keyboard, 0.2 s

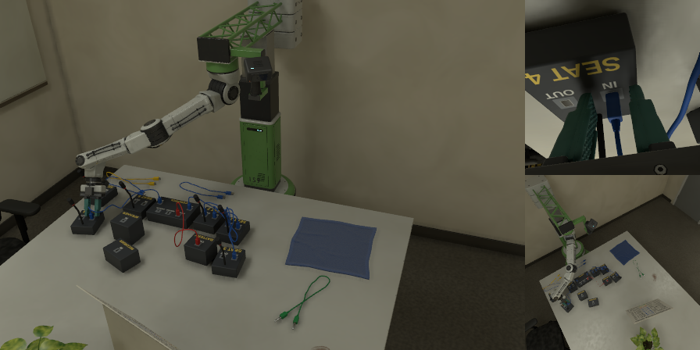R -774 1248 1797, -6 84 -53, 99 -1 -12, 34. Base. Camera 1314, -2 51 86, 100 3 0

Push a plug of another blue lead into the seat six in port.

> d1 r2 w1
